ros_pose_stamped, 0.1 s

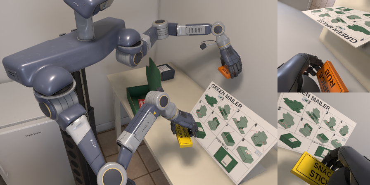R 426 109 211, 2 8 -100, 79 61 7, 47, tips 15 15 124, 21 77 125, 4 77 125, -12 77 122, -27 90 109. L 490 574 308, 13 44 -89, -75 63 20, 80, tips 15 1 124, 21 -95 125, 4 -94 125, -12 -88 121, -28 -90 109. Base. Camera 593 -541 881, -42 69 -59, 85 52 2
right_pose: {position: {x: 0.4259, y: 0.1094, z: 0.2105}, orientation: {x: -0.441, y: -0.896, z: -0.042, w: 0.009}}
right_gripper: {position: 0.0470}
right_thumb: {thumb_x: 0.0154, thumb_y: 0.0148, thumb_z: 0.1243}
right_index: {index_x: 0.0207, index_y: 0.0768, index_z: 0.1255}
right_middle: {middle_x: 0.0038, middle_y: 0.0769, middle_z: 0.1255}
right_ring: {ring_x: -0.0120, ring_y: 0.0772, ring_z: 0.1216}
right_little: {little_x: -0.0273, little_y: 0.0903, little_z: 0.1088}
left_pose: {position: {x: 0.4901, y: 0.5739, z: 0.3080}, orientation: {x: -0.388, y: 0.891, z: 0.180, w: 0.153}}
left_gripper: {position: 0.0801}
left_thumb: {thumb_x: 0.0151, thumb_y: 0.0008, thumb_z: 0.1245}
left_index: {index_x: 0.0212, index_y: -0.0947, index_z: 0.1252}
left_middle: {middle_x: 0.0043, middle_y: -0.0939, middle_z: 0.1253}
left_ring: {ring_x: -0.0124, ring_y: -0.0876, ring_z: 0.1212}
left_little: {little_x: -0.0281, little_y: -0.0901, little_z: 0.1086}
base: {forward: 0.0000, left: 0.0000, turn_left: 0.000}

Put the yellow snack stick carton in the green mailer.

right_pose: {position: {x: 0.4253, y: 0.1090, z: 0.2111}, orientation: {x: -0.441, y: -0.896, z: -0.042, w: 0.009}}
right_gripper: {position: 0.0324}
right_thumb: {thumb_x: 0.0157, thumb_y: 0.0329, thumb_z: 0.1213}
right_index: {index_x: 0.0206, index_y: 0.0686, index_z: 0.1244}
right_middle: {middle_x: 0.0042, middle_y: 0.0710, middle_z: 0.1246}
right_ring: {ring_x: -0.0125, ring_y: 0.0750, ring_z: 0.1216}
right_little: {little_x: -0.0272, little_y: 0.0904, little_z: 0.1089}
left_pose: {position: {x: 0.4893, y: 0.5735, z: 0.3086}, orientation: {x: -0.388, y: 0.891, z: 0.180, w: 0.153}}
left_gripper: {position: 0.0653}
left_thumb: {thumb_x: 0.0154, thumb_y: -0.0192, thumb_z: 0.1252}
left_index: {index_x: 0.0205, index_y: -0.0825, index_z: 0.1262}
left_middle: {middle_x: 0.0042, middle_y: -0.0877, middle_z: 0.1251}
left_ring: {ring_x: -0.0118, ring_y: -0.0872, ring_z: 0.1213}
left_little: {little_x: -0.0280, little_y: -0.0901, little_z: 0.1086}
base: {forward: -0.0126, left: -0.0115, turn_left: 0.098}
